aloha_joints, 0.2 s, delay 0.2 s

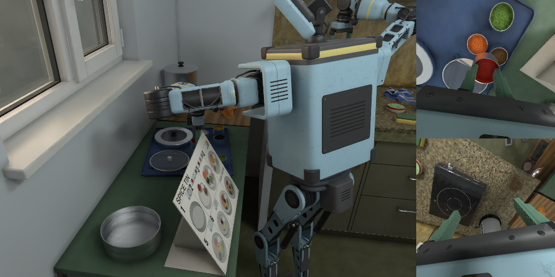R joints 13 117 11 98 119 -96 12, 354 -507 455, 0 0 -100, 0 100 0, 110. L joints 88 74 -96 129 -105 78 -54, 326 332 144, -1 0 -100, -94 34 1, 33. Torso joints 497. Base. Camera -797 912 832, 77 -43 -48, -49 -87 0
[1.543, 1.293, -1.669, 2.244, -1.835, 1.359, -0.938, 0.30, 0.226, 2.042, 0.191, 1.711, 2.068, -1.679, 0.216, 1.00, 0.497, 0.000, 0.000, 0.000]

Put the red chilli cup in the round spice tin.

[1.488, 1.615, -1.659, 2.283, -1.820, 1.272, -1.038, 0.39, 0.226, 2.042, 0.191, 1.711, 2.068, -1.679, 0.216, 1.00, 0.497, 0.000, 0.000, 0.000]
